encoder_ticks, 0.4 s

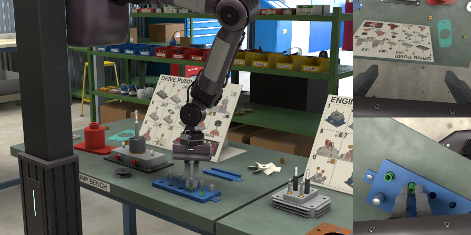R joints 51 74 -123 111 -30 -31 84, 150 -349 38, -12 -7 -99, -52 85 0, 10. L joints 141 14 -125 87 -75 49 154, 504 89 550, 0 0 -100, 0 100 0, 110. Torso joints 921. Base. Camera -908 -1270 574, 71 66 -23, 68 -74 -1
2625,2887,644,3314,1704,1690,2999,10,3649,2211,626,3041,1197,2609,3801,110,921,0,0,2048

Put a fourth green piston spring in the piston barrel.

2668,2879,693,3409,1563,1641,3091,0,3648,2211,625,3040,1197,2609,3799,110,921,0,0,2048
